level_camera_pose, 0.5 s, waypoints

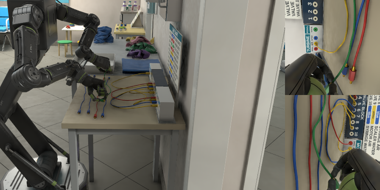R -177 556 1410, 40 69 -60, 80 5 60, 0, tips 18 36 106, 19 55 107, 7 44 66, -10 42 59, -22 40 53. L -210 556 1923, 17 70 69, -97 -1 24, 0, tips 18 -37 106, 19 -55 108, 6 -45 66, -10 -42 59, -21 -41 53. Base. Camera 597, 1 34 94, 100 -3 0
R456639602540569440580505560000t500500500i500500500m500500500r500500500l500500500 L447639731517570569403499524000t500500500i500500500m500500500r500500500l500500500 B500500500

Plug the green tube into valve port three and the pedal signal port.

R462635618555571455552513585000t500502499i501497498m500500501r500499501l501500501 L455634726534572561414498550000t500497499i500502499m500500502r500500501l500500501
